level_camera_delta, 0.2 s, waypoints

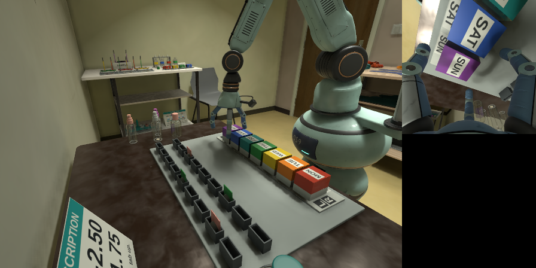R 98 306 747, -4 100 -3, -90 -5 -43, 127, tips 0 -81 146, 58 34 146, -57 34 146. Base. Camera 376, -1 40 92, 100 3 0

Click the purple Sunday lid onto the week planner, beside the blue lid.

R500498500500500500495t500509500i500499501m500499501
